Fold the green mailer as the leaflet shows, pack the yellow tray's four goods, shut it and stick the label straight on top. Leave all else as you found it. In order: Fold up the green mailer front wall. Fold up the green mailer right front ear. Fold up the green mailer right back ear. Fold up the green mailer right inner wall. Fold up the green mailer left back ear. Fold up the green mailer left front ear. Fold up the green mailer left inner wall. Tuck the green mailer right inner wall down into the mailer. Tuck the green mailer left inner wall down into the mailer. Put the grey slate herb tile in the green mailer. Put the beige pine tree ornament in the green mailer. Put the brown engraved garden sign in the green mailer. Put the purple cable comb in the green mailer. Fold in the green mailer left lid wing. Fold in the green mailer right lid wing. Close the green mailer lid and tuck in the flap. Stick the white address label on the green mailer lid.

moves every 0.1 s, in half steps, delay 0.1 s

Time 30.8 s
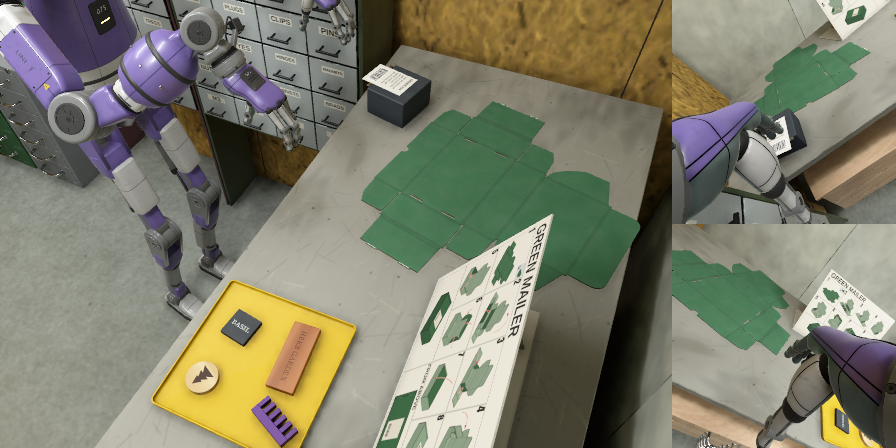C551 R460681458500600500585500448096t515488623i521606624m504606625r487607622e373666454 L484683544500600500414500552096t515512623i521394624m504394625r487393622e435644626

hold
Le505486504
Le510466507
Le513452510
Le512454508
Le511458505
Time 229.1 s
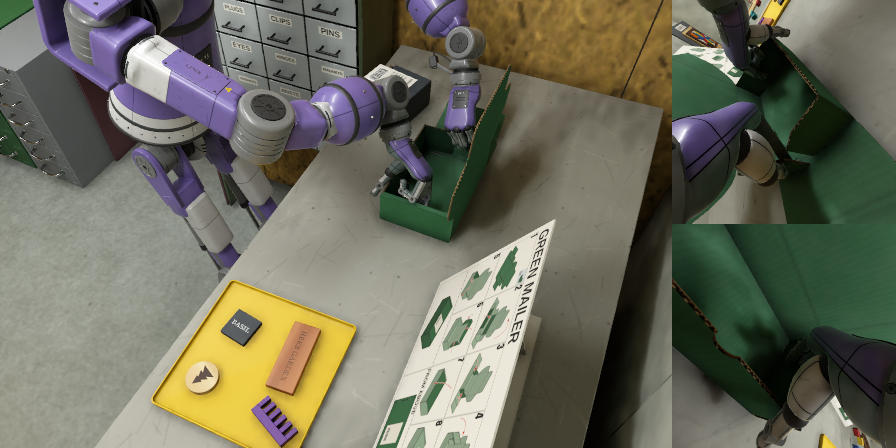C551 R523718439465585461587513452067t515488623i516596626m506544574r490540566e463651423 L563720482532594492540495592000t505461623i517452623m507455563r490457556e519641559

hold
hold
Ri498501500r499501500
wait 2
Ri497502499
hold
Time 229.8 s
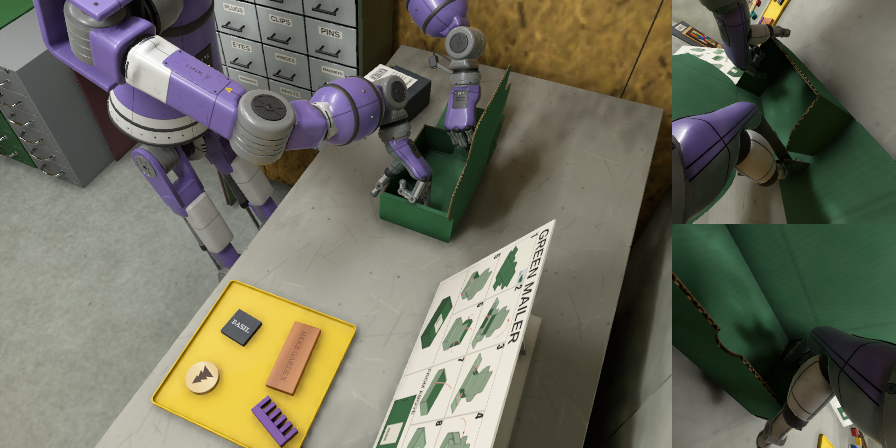C551 R523718439466585460587512452067t515488623i516596626m506544574r490540566e463651423 L563720482532594492540495592000t505461623i517452623m507455563r490457556e520641559

Ri497503499
Ri497503499
hold
hold
hold
Ri496504498
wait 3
Rr499500500
Ri496502499
hold
Ri496501500
hold
Ri497500500
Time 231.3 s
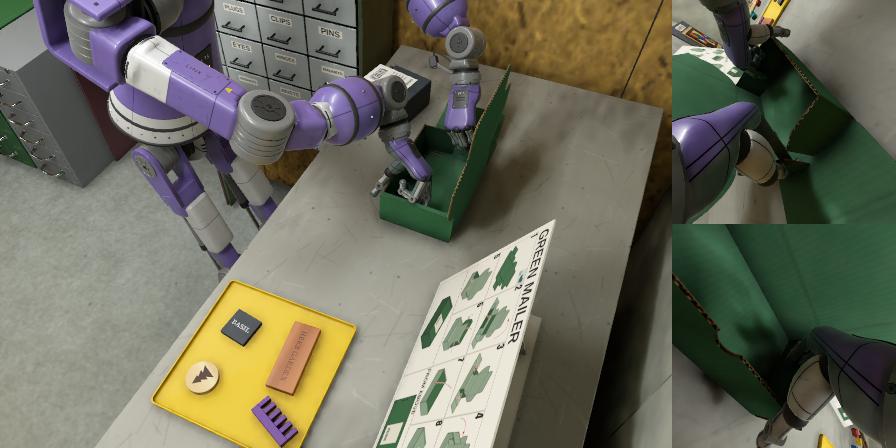C551 R523718439466585460587512452068t515488623i516597626m506544574r490540566e463651423 L563720482532594492540495592000t505461623i517452623m507455563r490457556e520641559

hold
Ri496501499
Ri496502499
hold
Ri496503498
hold
Ri496504498
hold
Ri496503499
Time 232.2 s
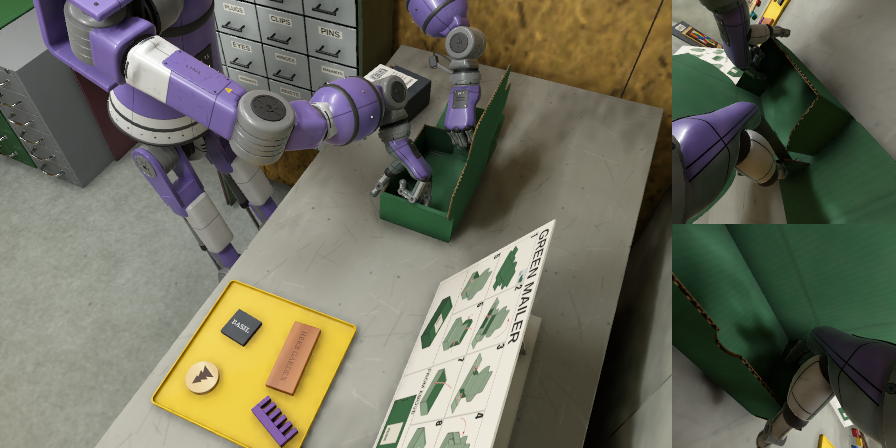C551 R523718439466585460587512452068t515488623i516597625m506544574r490540566e463651423 L563720482532594492540495592000t505461623i517452623m507455563r490457556e520641559

Ri496502499
Ri496501499
hold
Ri496500500r499500500
hold
Ri496499500
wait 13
Ri497500500
hold
hold
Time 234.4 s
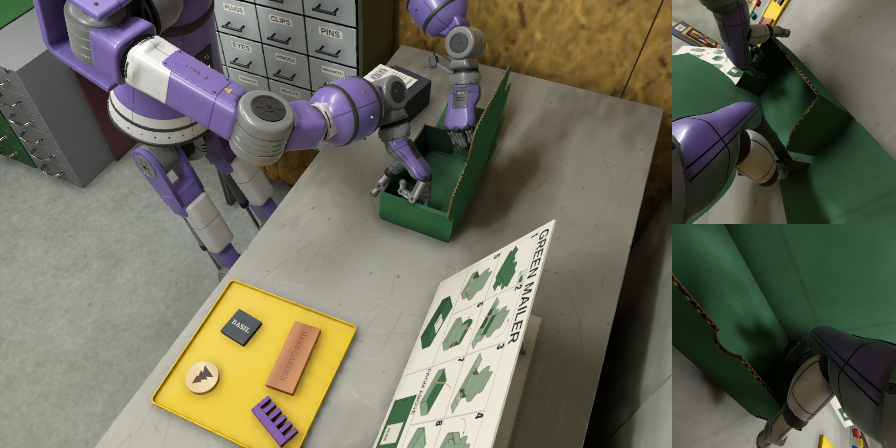C551 R523718439466585460587512452068t515488623i515596626m506544574r490540566e463651422 L563720482532594492540495592000t505461623i517452623m507455563r490457556e520641559

hold
Ri496501499r500500501
Ri496502499
hold
Ri497503498r499500500
hold
Ri497504498
hold
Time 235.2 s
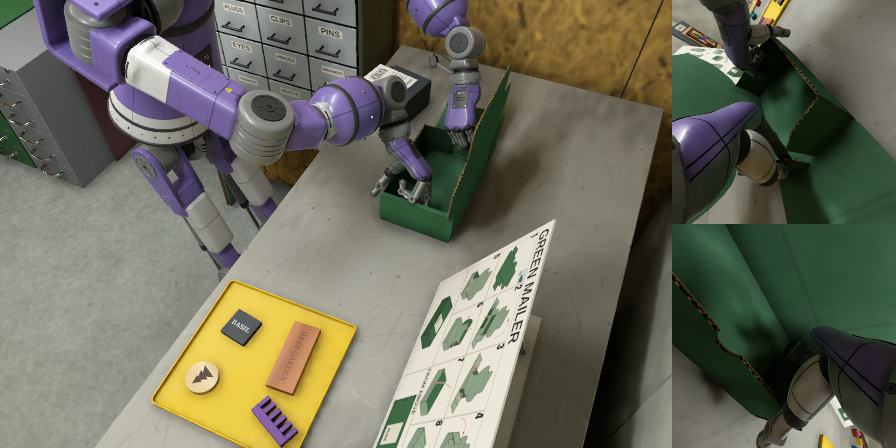C551 R523718439466585460587512452068t515488623i515597625m506544574r490540567e463651423 L563720482532594492540495592000t505461623i517452623m507455563r490457556e520641559

Ri497503499r499501500
Ri497502500
Ri497501500
hold
hold
Rr499500500
hold
hold
Ri497502499
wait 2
Ri497503499
Rr498500499
hold
Ri497503499
Rr499500500
Ri497504498
hold
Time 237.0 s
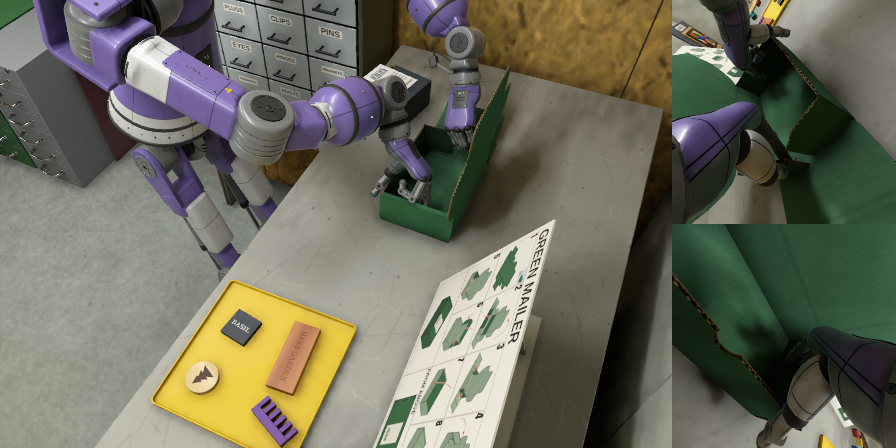C551 R523718439466585460587512452068t515488623i515597626m506544574r489540565e463651423 L563720482532595492540495592000t505461623i517452623m507455563r490457556e520641559

Ri497504498
hold
Rr500500501
Ri498502499
Ri498501500r500501501
Ri498500500
Ri498499500r500501501
Ri499498500
hold
R486534483i499497501
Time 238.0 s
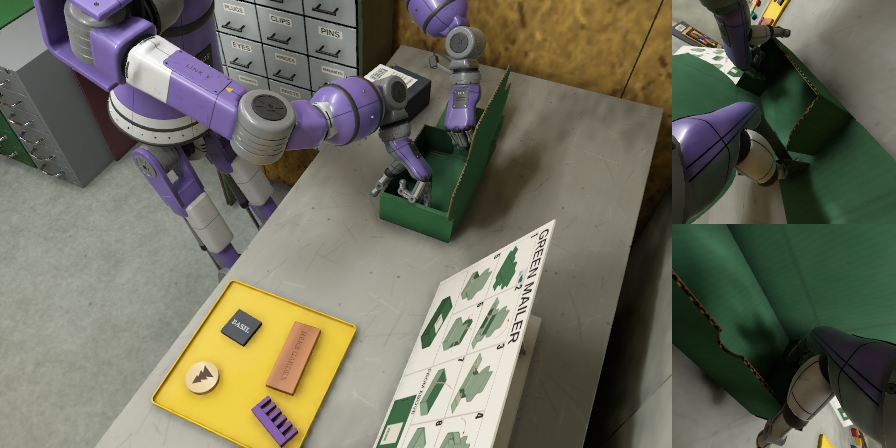C551 R523718439466585460587512452069t515488623i515599625m506544574r490540566e463651423 L563720482532595492540495592000t505461623i517452623m507455563r490457556e520641559

hold
Ri500496501r500501501
Ri500496501
hold
hold
hold
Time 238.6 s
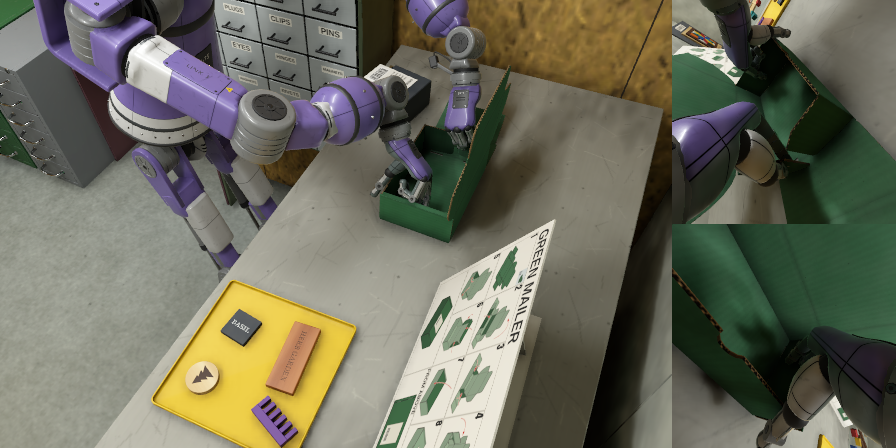C551 R523718439466585459587512452068t515488623i515597626m506544574r490540566e463651423 L563720482532595492540495592000t505461623i517453623m507455563r490457556e520641559

hold
Ri500498500
Ri500499500
hold
Ri500505499
R496514489507504503500i500508498
R499508493t501501501i500508498
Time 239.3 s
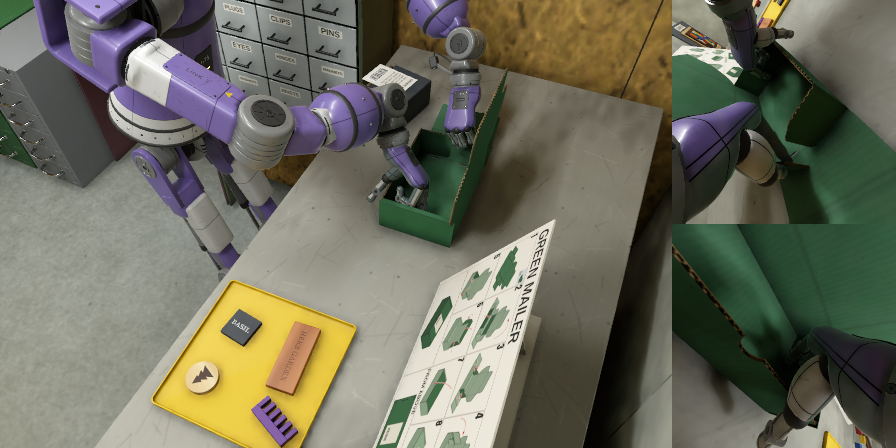C551 R521721438463585462586515451069t514487622i515599625m506544574r490541567e462653422 L562720482531595492540495592000t505460622i518453623m507455563r490457556e520641559

hold
Rt502502501
Rr500500499
Rt502504501
Rt501504501
Rt501504501
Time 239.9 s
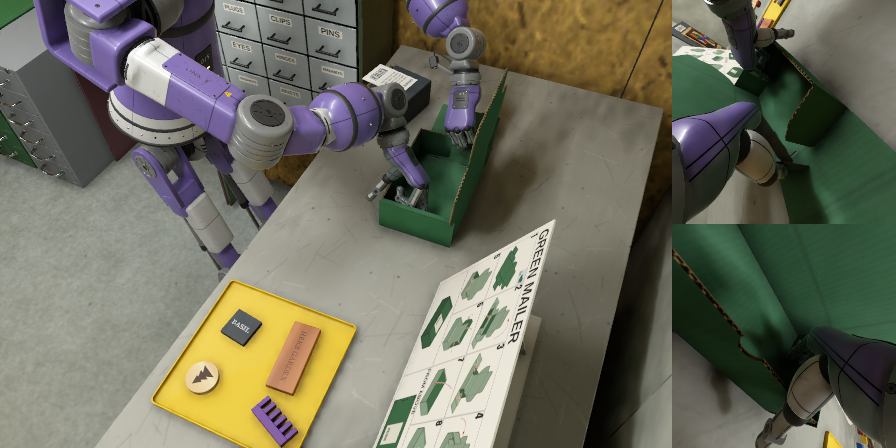C551 R521721438463585463586516451073t515486622i515605624m506544574r490541567e462652422 L563720482531595492540495592000t505460622i518453623m507455563r490457556e519641559

hold
Rr501500500
Rt500502500
Rr501499500
Rt500503500
hold
hold
Rt501501501r500500499
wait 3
Rt501502500
Rt501501500
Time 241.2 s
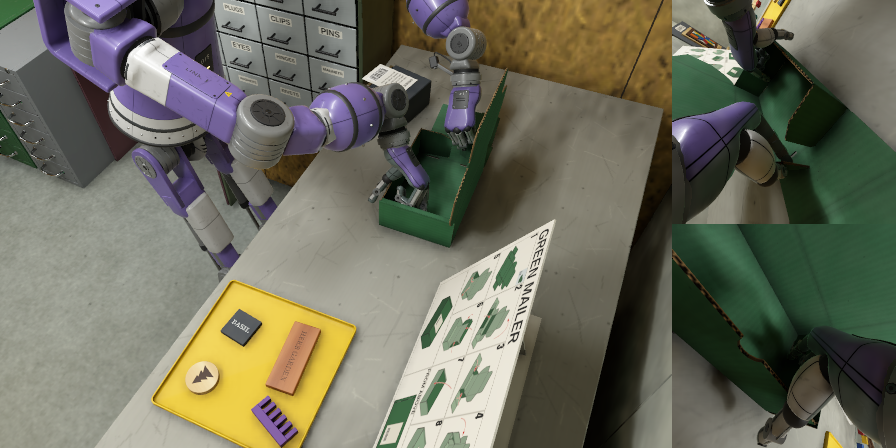C551 R521721438462585463586517451068t516491623i515605624m506544574r490540566e462652422 L563720482531595492540495592000t505460622i518453623m507455563r490457556e519641559

hold
Rt500501500
hold
Rr500501500
hold
hold
Rr500500501
hold
hold
hold
hold
hold
Rt501500501
hold
hold
Rt501502500
hold
Rt501501500
Rt501501500
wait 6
Rt500499500
Rt500499500
Rt500500499
Rt500501500
hold
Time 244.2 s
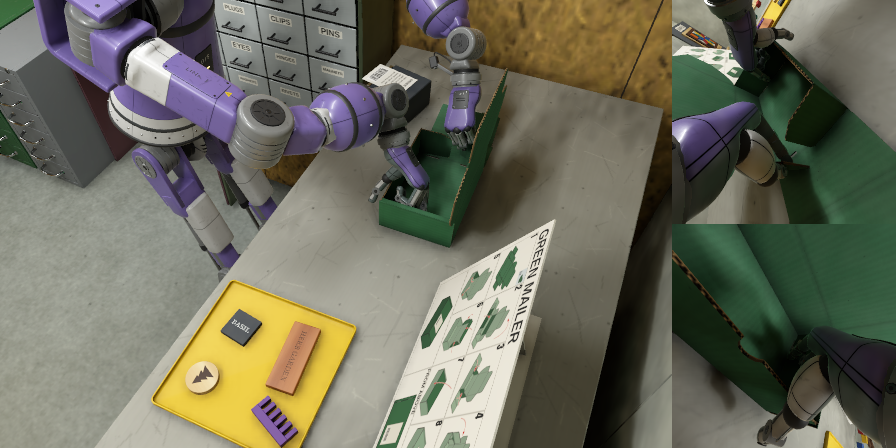C551 R521721438462585463586516451068t516491622i515605624m506544574r490540566e462652422 L563720482531595492540495592000t505460622i518453623m507455563r490457556e519641559

hold
hold
hold
Rr501501501
hold
Rt501500500
hold
hold
hold
Rr499500500
hold
Rt502500500
hold
Rt501500500
R501508494
hold
hold
Rr501501500
hold
hold
Rr500500501
hold
Rt501500500
hold
hold
hold
Rt502500500
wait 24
Rr500499500
hold
hold
hold
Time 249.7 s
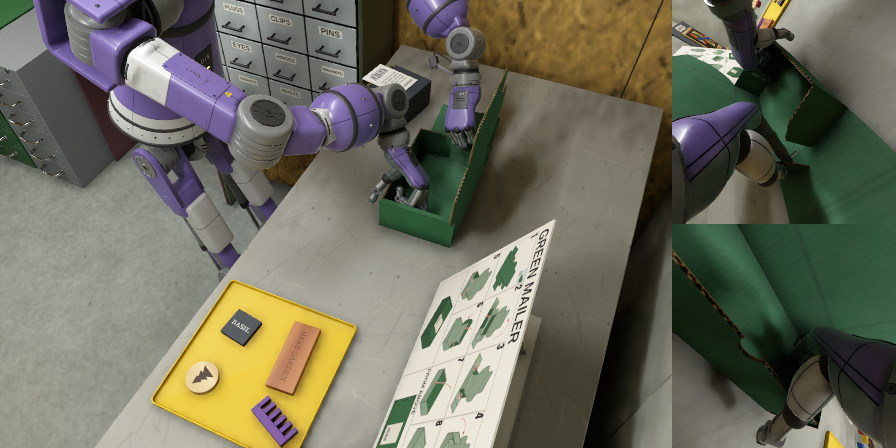C551 R521722438462585463586517451068t517491622i515605624m506544574r490541566e462652422 L562720482531595492540495592000t505460622i518453623m507455563r490457556e519641559

Rr500501500
hold
hold
hold
hold
hold
hold
Rr501501500
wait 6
Rr500500501
hold
hold
hold
hold
Rr499500500
hold
hold
hold
hold
hold
Rr501500501
hold
hold
hold
hold
hold
Rr501501500
hold
Rt500501500
hold
Rt501500500
Rr499500500
hold
hold
hold
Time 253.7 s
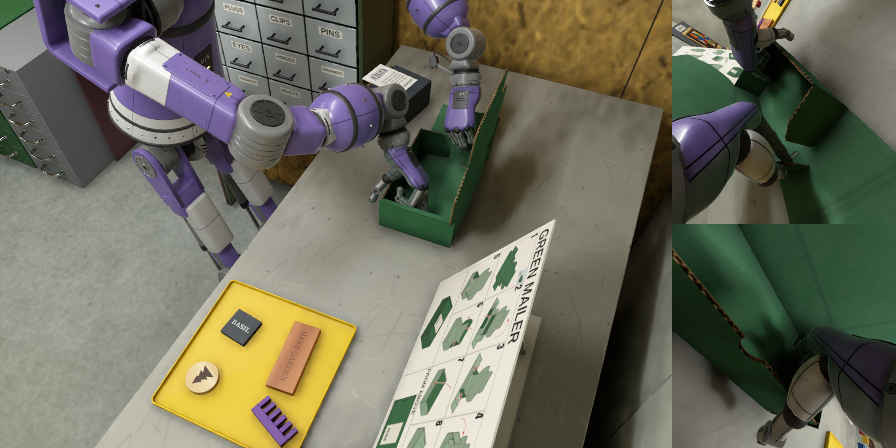C551 R521722438462585463586517451068t517492622i515605624m506544574r490540566e462652422 L562720482531595492540495592000t505460622i518453623m507455563r490457556e519641559

hold
Rr501500500
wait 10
R499500502497512503500 L496534505
R499496511492522507500 L496538505
R501494518490528508500e518512557 L496542505
R502492521490528508500 L496544505
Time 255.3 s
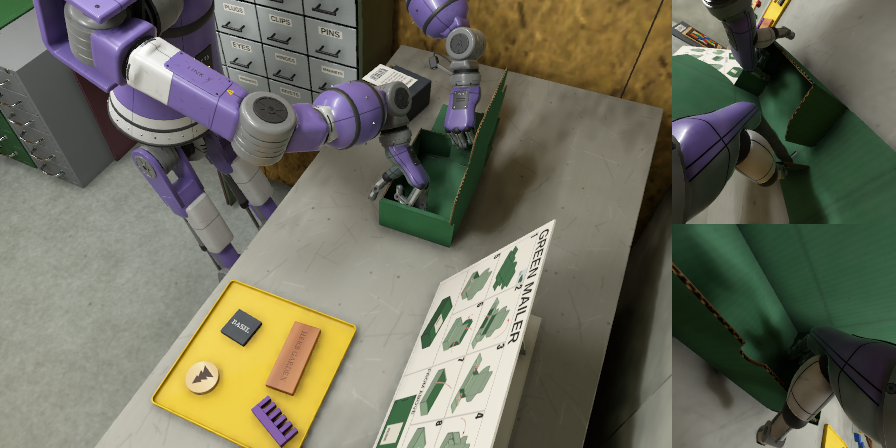C551 R521721439458583464582517445068t517491622i515606624m506544574r490540566e464653426 L562720482531595492540495592000t505460622i518454623m507455563r490457556e519641559

R501494518490524507500 L496544505
R502494514492520507500
R502502505496512505500
R501506494
R500510487
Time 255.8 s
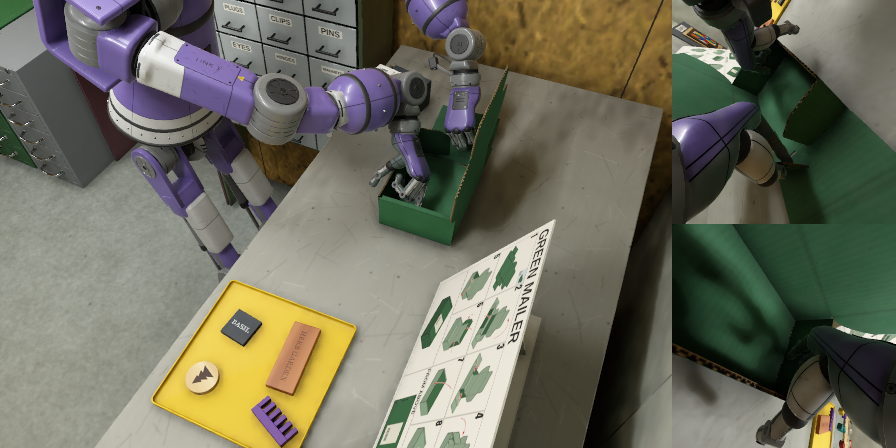C551 R520719443446578467568517429068t517491622i516606624m506544574r491540566e468654438 L563720482531595491540496592000t504460622i518454623m507455563r490457556e519642559

R500510487i499500500
R501512489
R500512487t499500500
R499514484
R498516481
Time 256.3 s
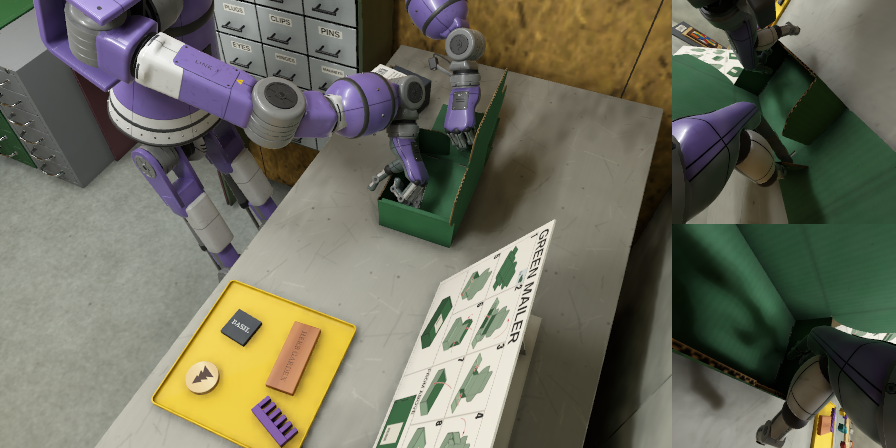C551 R519720442447578467569517430068t517491622i516605624m506544574r491540566e467655436 L563721482531595491540495592000t503460622i518454623m507455563r490457556e519642558

R497516479i498501499
R496518476i497501499
hold
Ri495503498
Ri495504498
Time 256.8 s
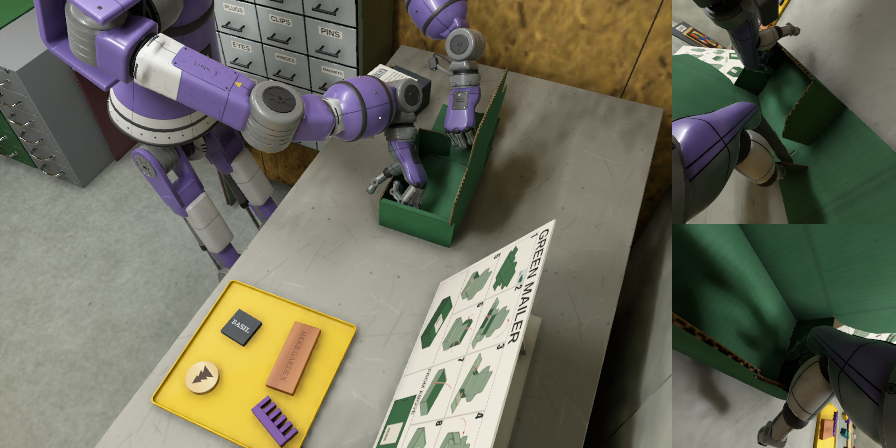C551 R519721441449579466571517431067t515491622i517603625m506544574r491540566e466655434 L563721482531595491540495592000t503459622i518454623m507455563r490457556e519642558

Rt502501501
Rt502501500i495505497
Ri494505497
hold
R497512479496508505500
R498510481t502500501i493505497
R500508487i493506497
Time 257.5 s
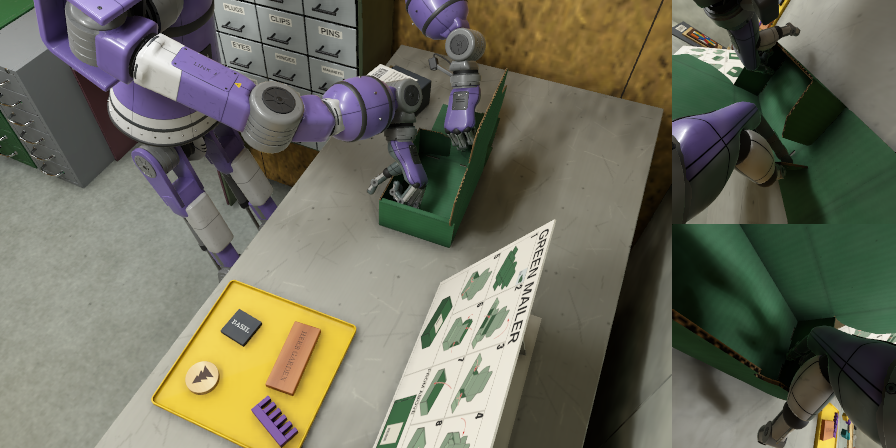C551 R519721441449579467571517431067t516492622i517604625m506544574r491540566e466655434 L563721482531595491540495592000t503459622i518454623m507455563r490457556e519642558

R502506490i492506497
R504502495t503502500
R504502495t503501500i492505497
R504502495
hold
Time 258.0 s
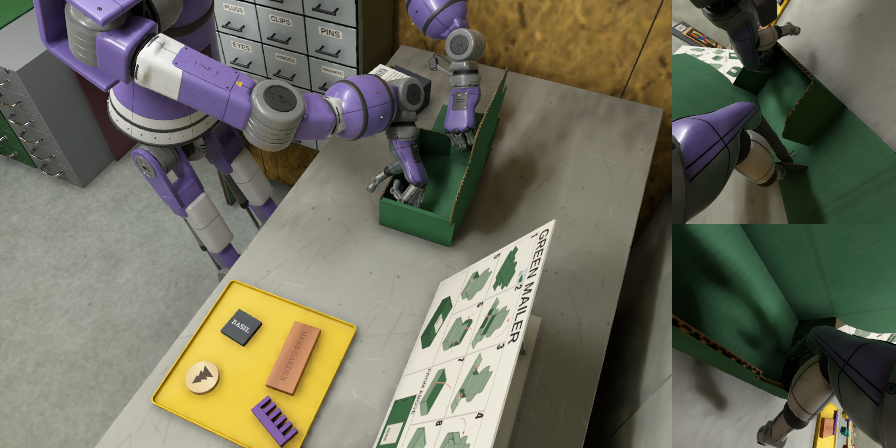C551 R519721442447579467570518431069t516491622i515606624m506544574r491540566e466655436 L563721482531595491540495592000t503460622i518454623m507455563r490457556e519642558

hold
hold
hold
Ri494503498
hold
Ri495502498
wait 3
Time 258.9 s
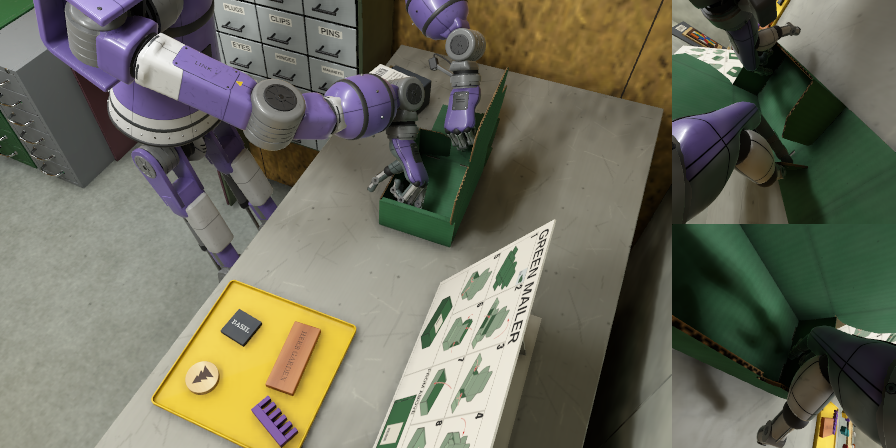C551 R519721442447579468570518430069t516491622i515607623m506544574r491540566e466655436 L563721482531595491540495592000t503460622i518454623m507455563r490457556e519642558

Ri495501499
hold
Ri496500499
Ri496499499
Ri496497500
Ri496495501
Ri496493502
Ri496492502
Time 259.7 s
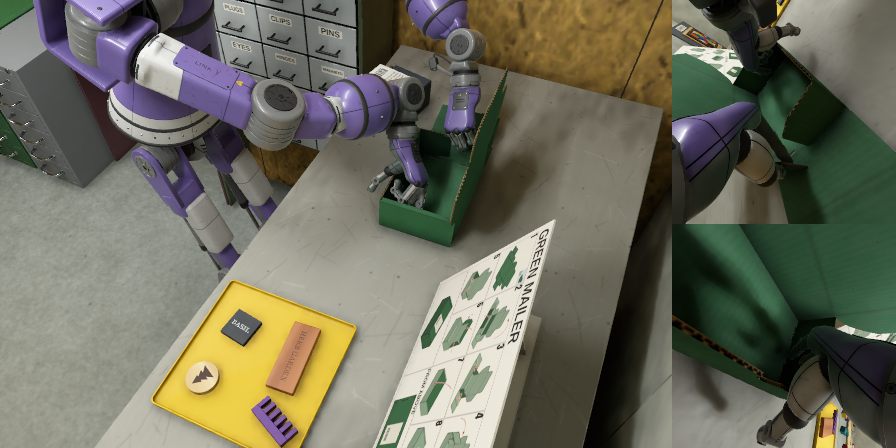C551 R519721442447579467570518430068t516492622i515606623m506544574r491540566e466655436 L563721482531595491540495592000t503459622i518454622m507455563r490457556e519642558

Ri497491502
Ri497492502
Ri498492501
Ri498494501
hold
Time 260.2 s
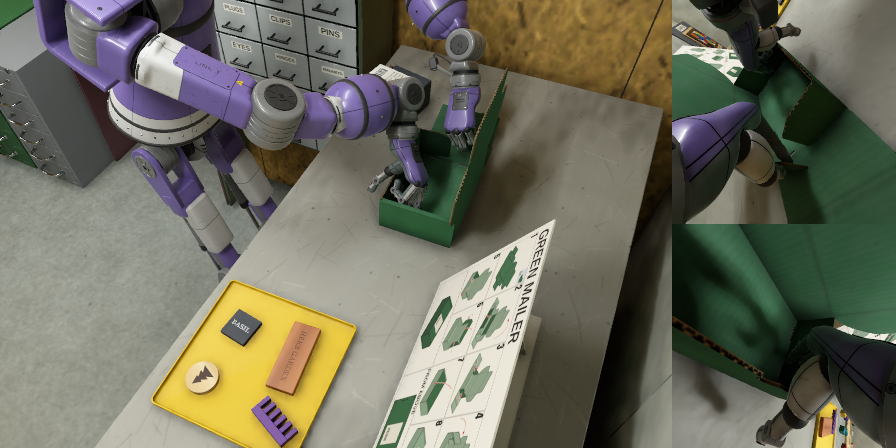C551 R519721441447578467569517430064t517491622i514597626m506544574r491540566e467655437 L563721482531595491540495592000t503459622i518454622m507455563r490457556e519642558

R502504495
Ri499498500
hold
hold
Ri500499500
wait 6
Ri500499501
hold
hold
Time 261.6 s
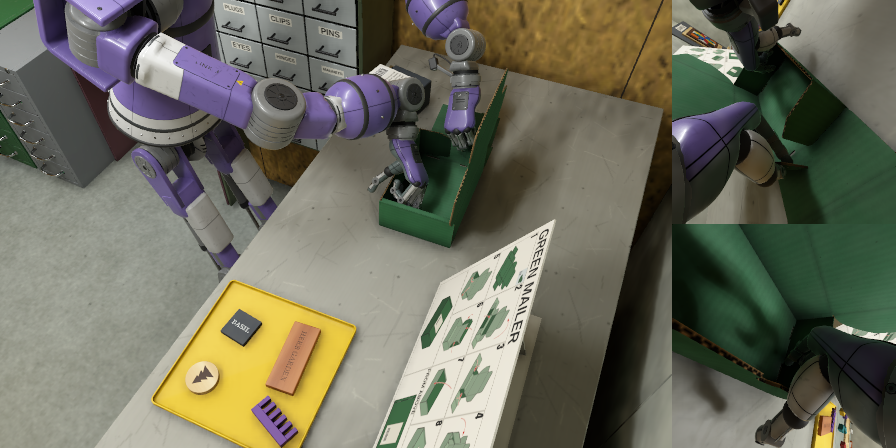C551 R519721441447578467569517429063t518491622i515594626m506544574r491540566e467655437 L563721482531595491540495592000t503459622i518454622m507455563r490457556e519642558

hold
Ri500501499
Ri499502499
Ri499503499
Ri499503499
Ri499503499
Ri499503499
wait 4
Ri499502500
hold
hold
hold
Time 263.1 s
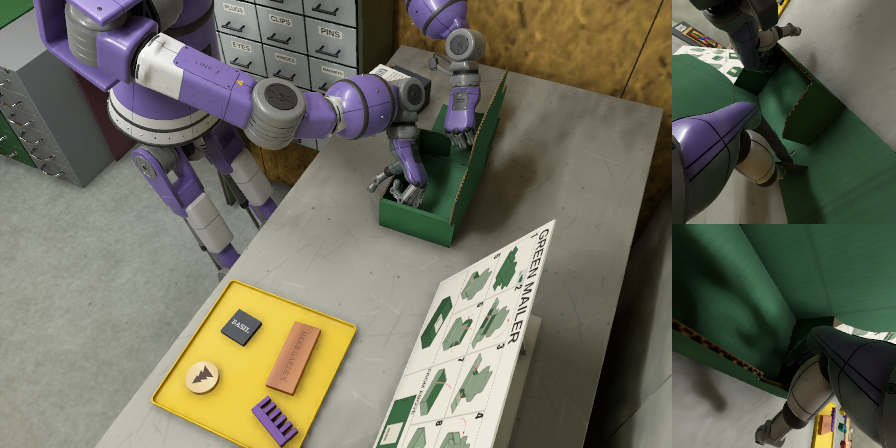C551 R519721441447578467569517429063t518491622i516594626m506544574r491540566e467655437 L563721482531595491540495592000t503459622i518454622m507455563r490457556e519642558

hold
Ri499503499
hold
Ri499504499
hold
hold
hold
hold
hold
hold
hold
Ri499504499
hold
hold
hold
hold
hold
hold
Ri499504499
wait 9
Ri499505499
R506504496
R508504502
R511502505
R511500509
R511500509
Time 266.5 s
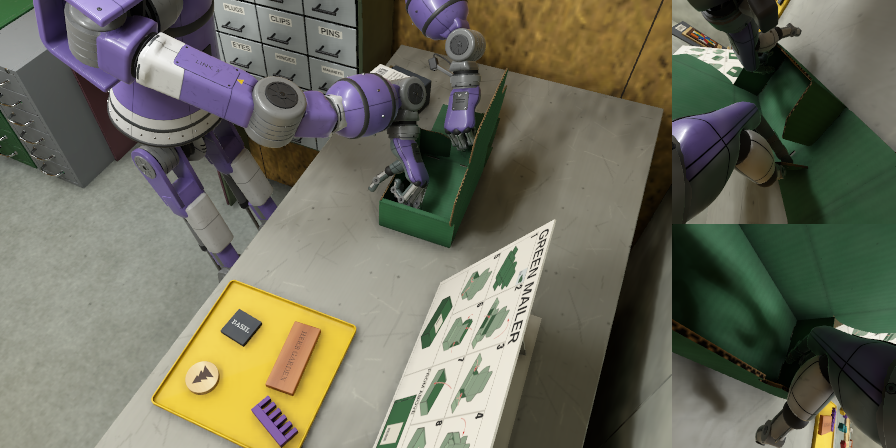C551 R519721442447578467568517429065t517491622i515599625m506544574r491540566e467655438 L563721482531595491540495592000t503460622i518454622m507455563r490457556e519642558

R508500506
Ri500504499
Ri500505499
Ri501505499
hold
hold
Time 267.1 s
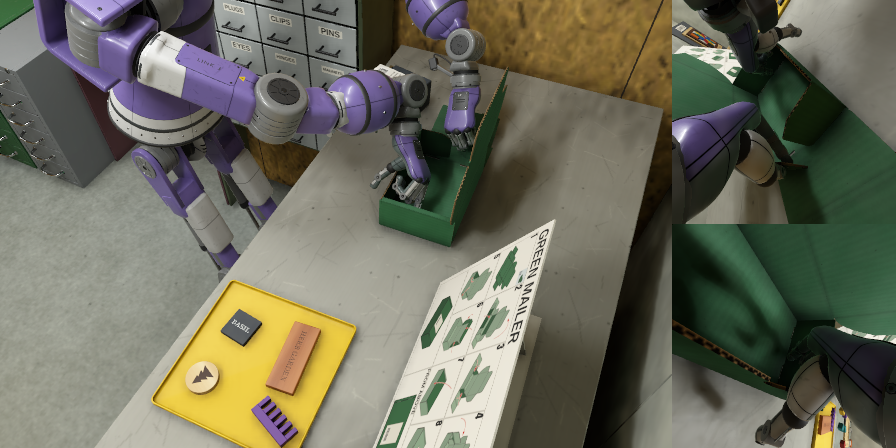C551 R520720443447578467568517429068t518491622i515605624m506544574r491540566e468655440 L563721482531595491540495592000t503460622i518454623m507455563r490457556e519642558

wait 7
Rt500501500
R503502497502498501500
R503490493507492503500
R506480487511486505500
R514480480512486503500i499500500
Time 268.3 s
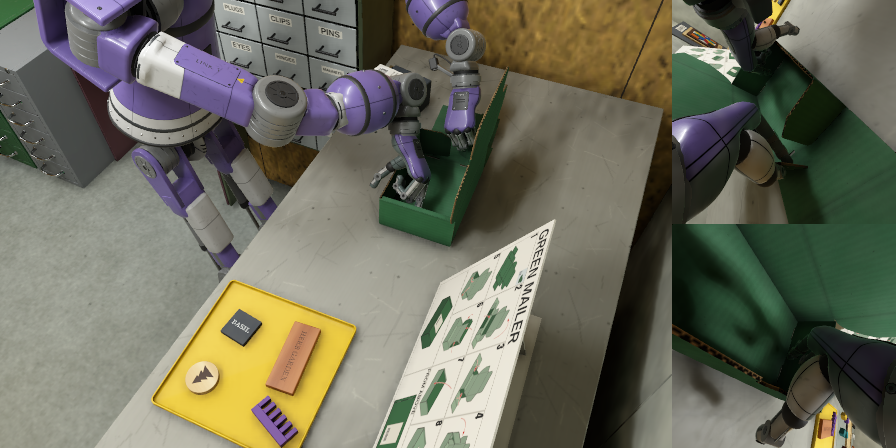C551 R520719443447578467571520432068t518492622i516606624m506544574r491540566e467655438 L563721482531595491540496592000t503460622i518454623m507455563r490457556e519642558

R522486477513486500500t498497501
R527488475512488492500t498496501
R526490477512488488500t498497500
R514492478509486480500
R504490482509486471500t499502501e467494428
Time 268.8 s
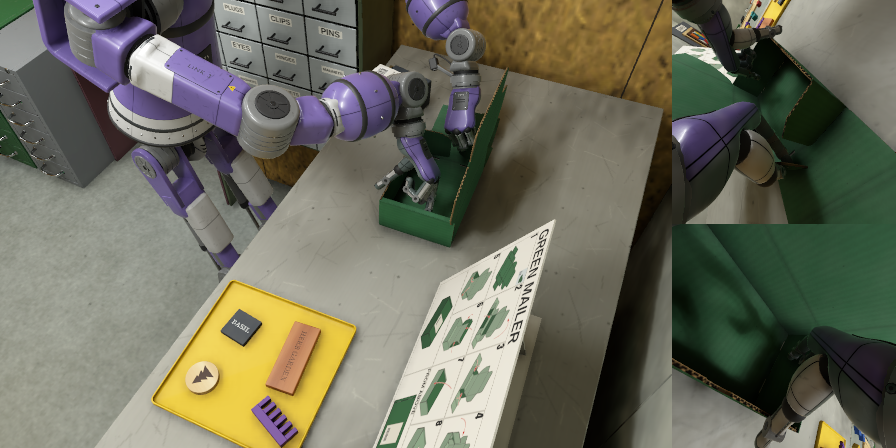C551 R525715437456585470580522444074t516486622i515606624m506544574r491540566e465651427 L563721482531595491540496592000t503460622i518454622m507455563r490457556e519642558

R499490484514490469500
R500492487521492474500t499502501
R500498487526494477500
R501498487530496478500
R501500487531496481500
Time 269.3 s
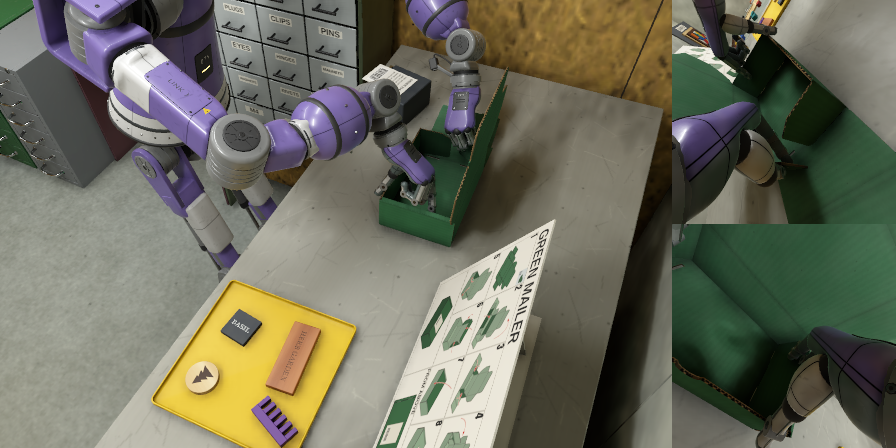C551 R525712435482597482588508454073t515487623i515606624m506544574r491540566e455652410 L563721482531595491540496592000t503460622i518454622m507455563r490457556e519642558

R501504487530496483500
R502512490520498489500
R503518493511500496500t499503501
R504522495507502499500
R504524495505502498500
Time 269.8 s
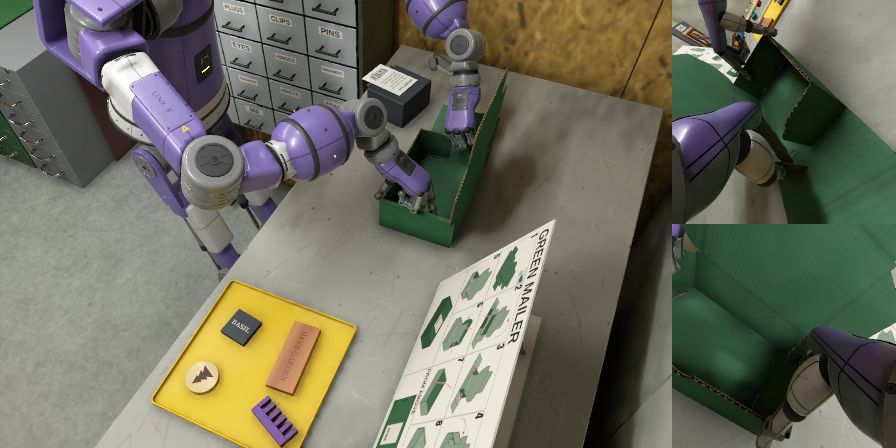C551 R526713433493600499590506457074t515486622i515606624m506544574r491540566e445654401 L563721482531595491540495592000t503459622i518454622m507455563r490457556e519642558

hold
Rt500506502
Rt501507502
Rt501507502
R502514495t501507502m500499501
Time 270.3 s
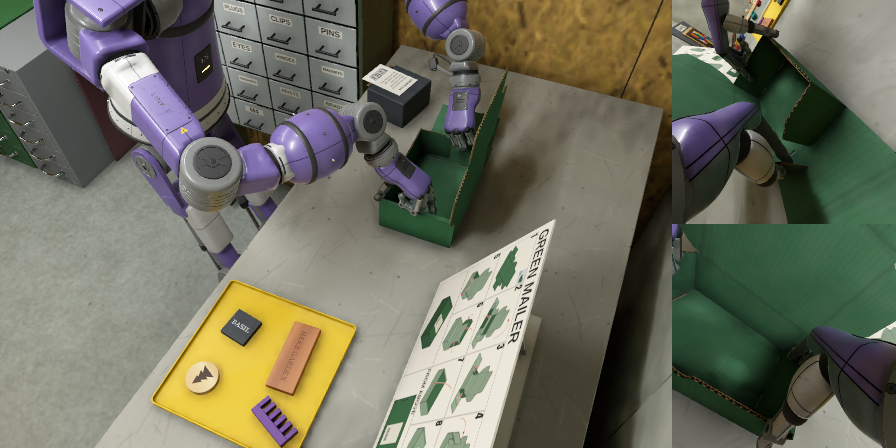C551 R526714434494600501590506457074t514486622i515606624m506544574r491540566e444655401 L563721482531595491540495592000t503459622i518454622m507455563r490457556e519642558

R501516494494500504500t501507502
R500516491490500507500e511494505
R499516488488502508500
R499518488488502508500m500500499
R498518486489502506500
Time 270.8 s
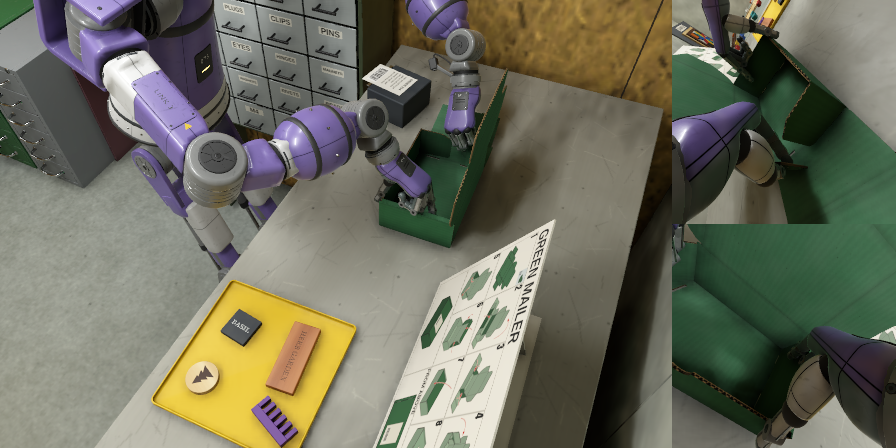C551 R525715433491599495590506457072t515487623i516606624m506543575r491540566e446654402 L563721482531595491540495592000t503459622i518454623m507455563r490457556e519642558

R496518485489502506500t500507502m500501499
R497520483486504507500
R495520482486504507500i498499500m501500499
hold
Rt499508502
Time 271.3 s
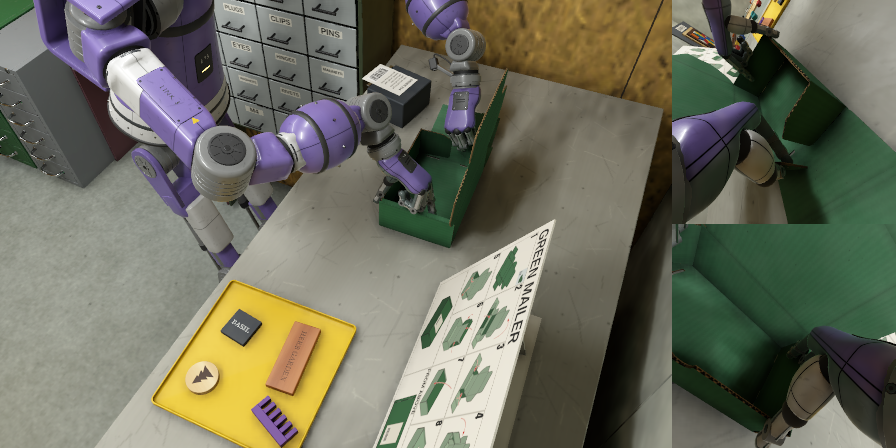C551 R525715433487598485590506458074t516487622i517607623m506544574r491540566e449653405 L563721482531595491540496592000t503459622i518454623m507455563r490457556e519642558

Ri497498500
Rt499509502
Rt499509502i496497501
Rt499507502
Rt498505501i495496501
Rt498504501m501499499
hold
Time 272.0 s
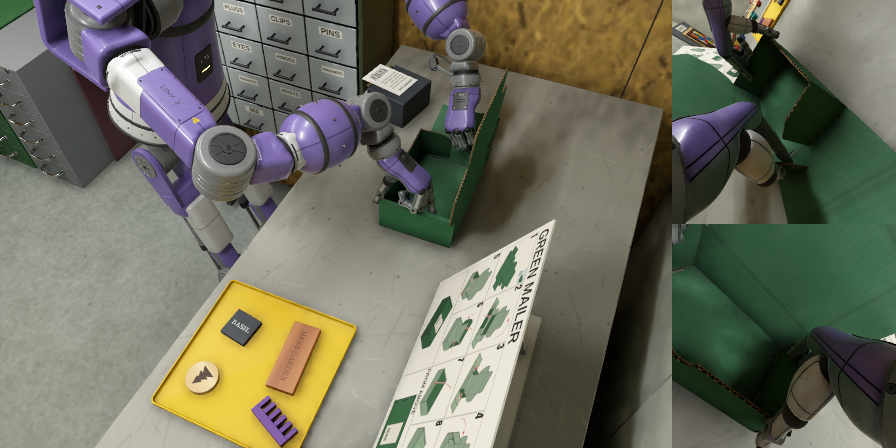C551 R525715433487598485591506458073t516488623i517607623m506544575r491540566e449653405 L563721482531595491540496592000t503459622i518454623m507455563r490457556e519642558

Ri495496501
Rt498505501m500499499
hold
Rm500499499
hold
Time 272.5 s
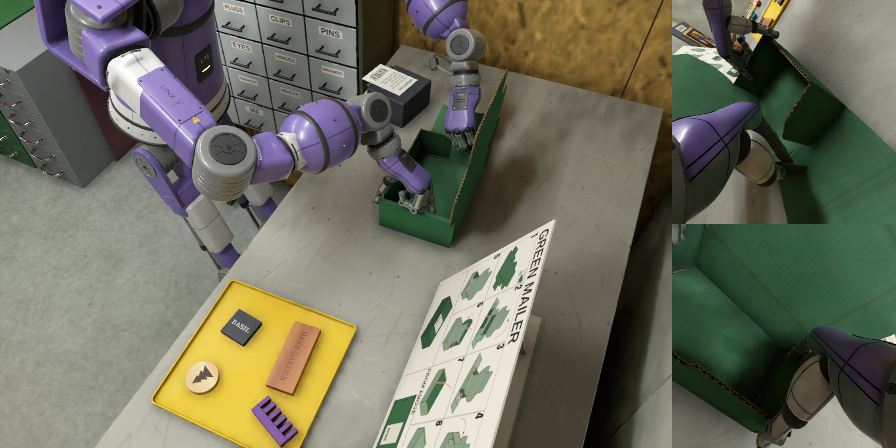C551 R525715433487598485591506458072t515488623i515606624m506544574r491540566e449653405 L563721482531595491540496592000t503459622i518454623m507455563r490457556e519642558

hold
hold
Ri496496501
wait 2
R498514481497506503500m501499499
R498512481496506505500
R498510481i496496501
hold
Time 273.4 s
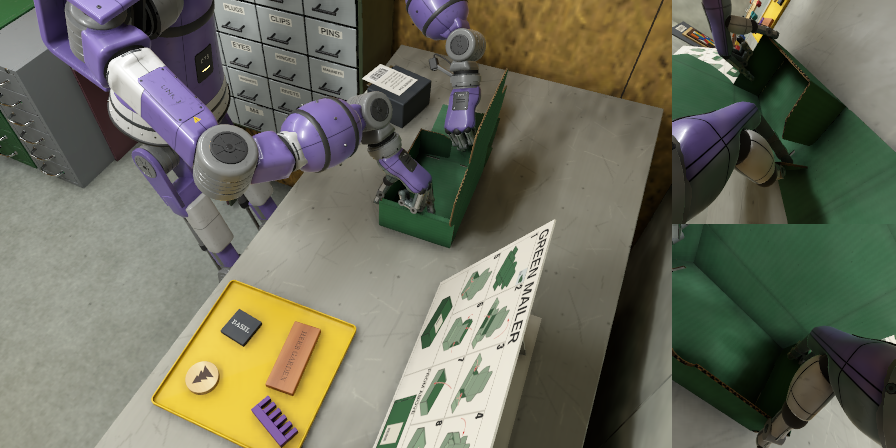C551 R525715433485598483590506458071t515489623i515606624m506543574r491540566e450653405 L563721482531595491540496592000t503459622i518454623m507455563r490457556e519642558

R498512481497506501500
hold
hold
Rt499503500
hold
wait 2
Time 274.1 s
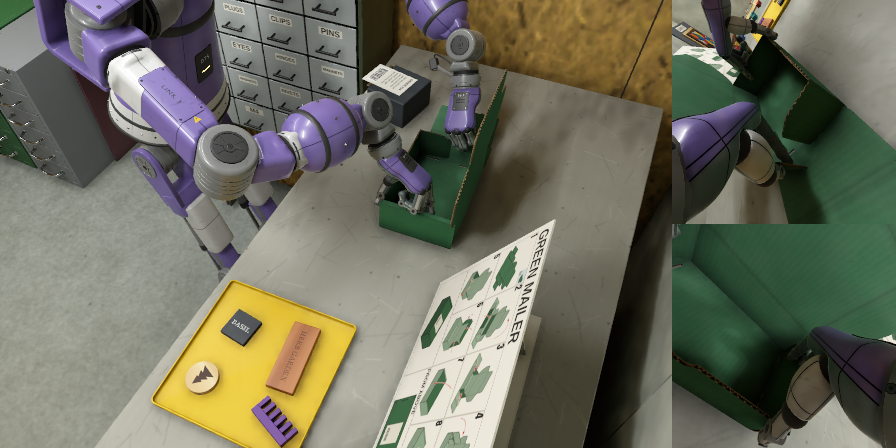C551 R525715432485597482590506457067t515491623i515604624m507543574r491540566e450653405 L563721482531595491540496592000t502459622i518454623m507455563r490457556e519642558

Rt500502501i497498500m499501500
hold
Ri497499500
Rt499502500m500501501
Ri496498500
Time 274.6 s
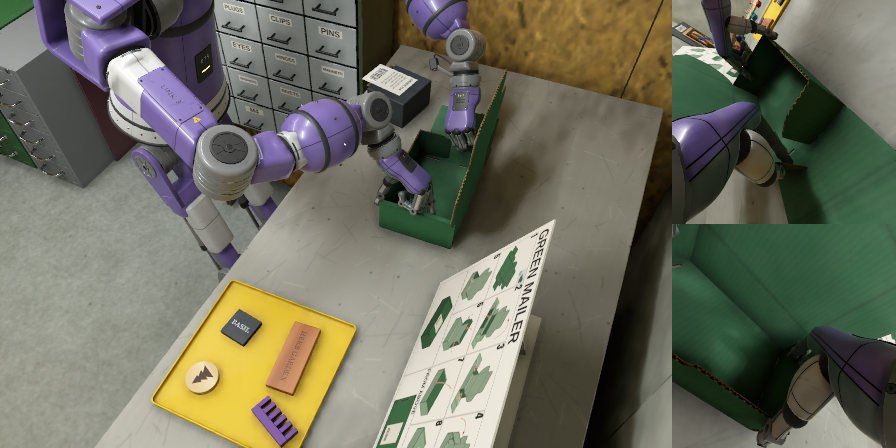C551 R525715431486597482590505457069t515490623i516605624m506543573r491540566e450653405 L563721482531595491540496592000t502459622i518454623m507455563r490457556e519642558

hold
Rt500502501m500501502
Ri496499500
hold
Rt500502500
R501512489t500502500
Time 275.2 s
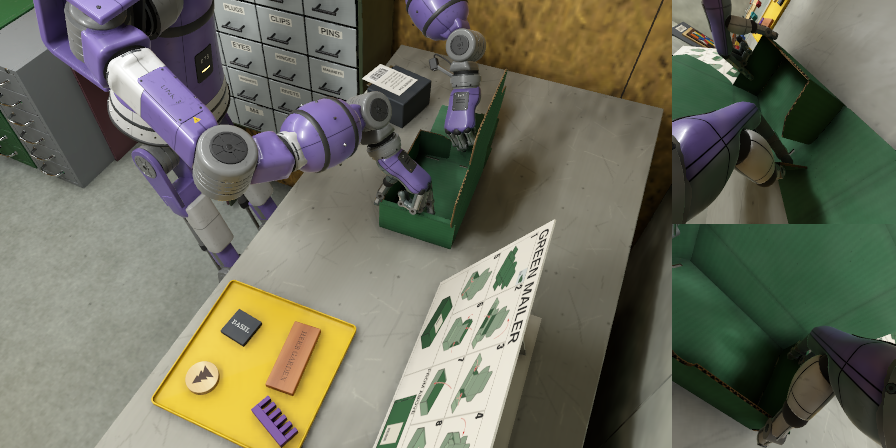C551 R525715432486597482590505457068t515491623i515605624m506544574r491540566e450653405 L563721482531595491540496592000t502459622i518454623m507455563r490457556e519642558

Ri496499499
Ri496499499
hold
Rm501501502
hold
R499516488i496501499
R499522488
R497526488
R497530488t501501500i497502498
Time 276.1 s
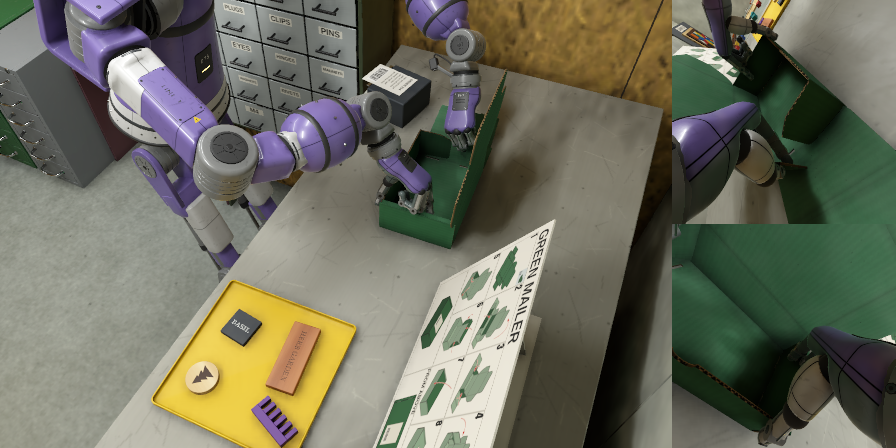C551 R525715432486597482590505457067t515491623i514604624m507543575r491540566e450653405 L563721482531595491540496592000t502459622i518454623m507455563r490457556e519642558

R497534488
R497538488t502501500i498503498
R494542489m499501501
R494546489503504508500t503501501i499504498
Ri499505498
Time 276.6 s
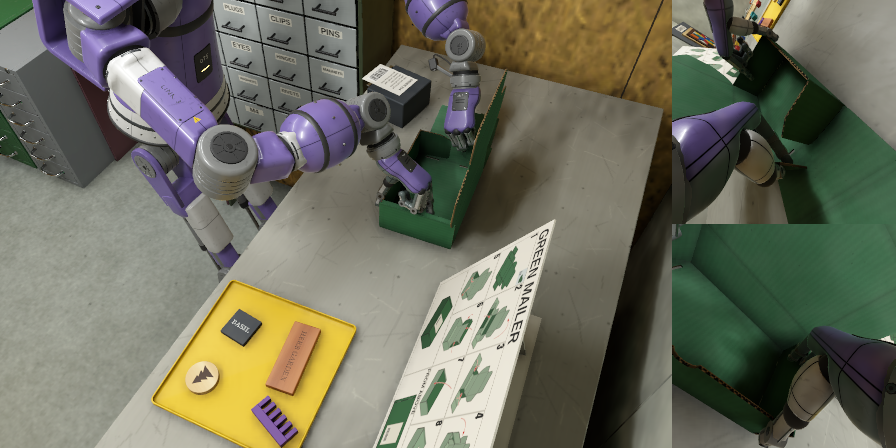C551 R525716432488597481590503457068t514491622i513603624m507544575r491540566e450654406 L562721482531595491540496592000t502459621i518454623m507455563r490457556e519642558

Rt504502501i500505498m499500500
R498524481i501505498r499500500
hold
Ri501505498
hold
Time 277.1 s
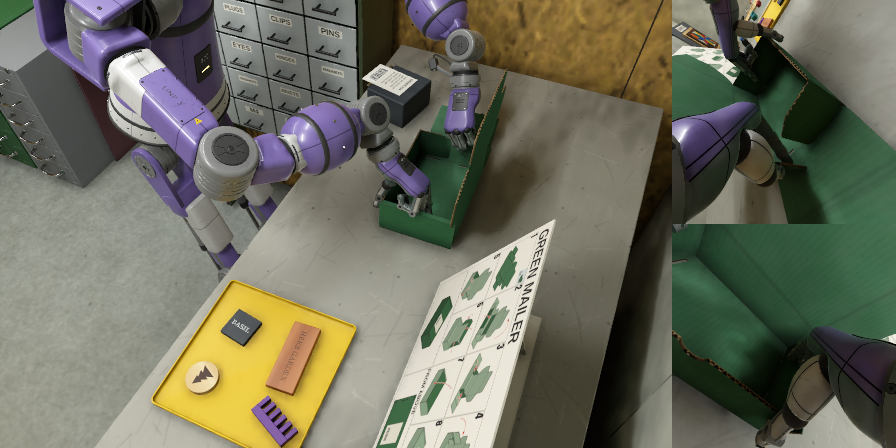C551 R524718433486597481590505458071t517489623i515605624m505544575r490540566e450655406 L563721482531595491540496592000t502459621i518454623m507455563r490457556e519642558

hold
Rt500503501m501500499
Ri501504499m501499499
Rt500504501i501503499
Rt500504501i501500500
Ri500497501m501499499
hold
Rm502499499
Rt500504501
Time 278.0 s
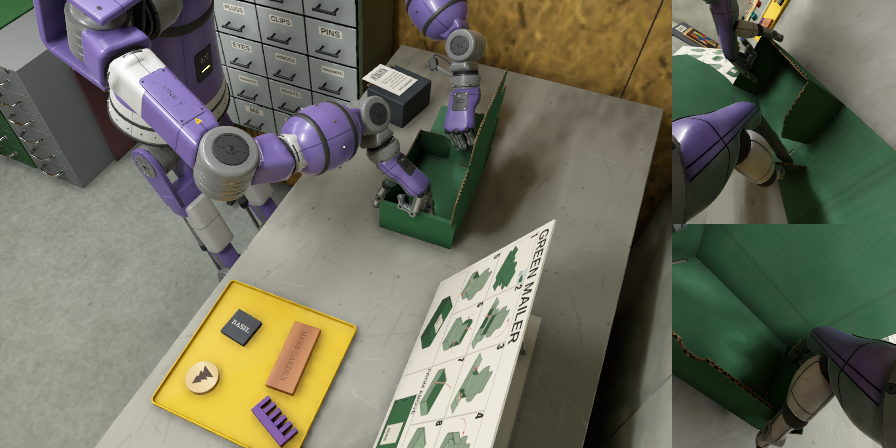C551 R524718433486597481590505458072t516488622i516606624m505544575r490540566e450655406 L563721482531595491540496592000t502459621i518454623m507455563r490457556e519642558

hold
Rt500504501
hold
Rm502499498
Rt500504501
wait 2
Rr499500500
hold
Rr498500501
Rm502498498
hold
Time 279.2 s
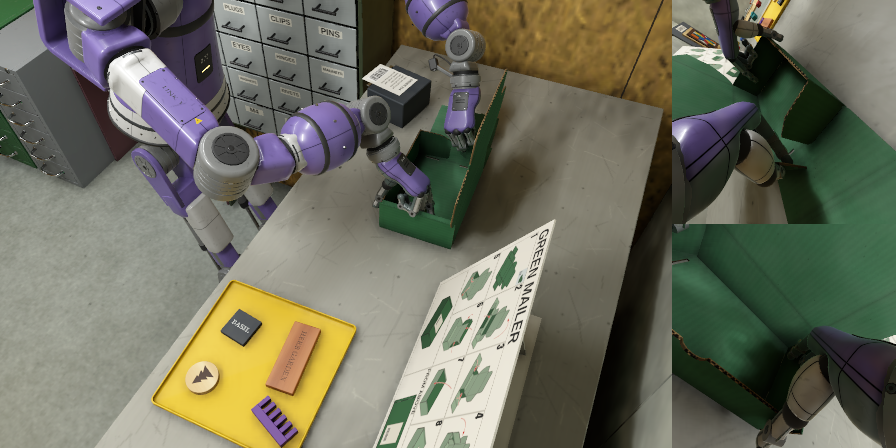C551 R524718433486597481591505458072t515488622i516606624m506544575r490540566e450655406 L562721482531595491540496592000t502459621i518454623m507455563r490457556e519642558

Rt499504501
hold
Rm503498498r499500500
hold
hold
Rm503498497
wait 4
Rr498500500
hold
Rm502498497
hold
hold
Rt500505501m503498497
hold
hold
Rm503497496r498499500
hold
hold
R501516489501506503500
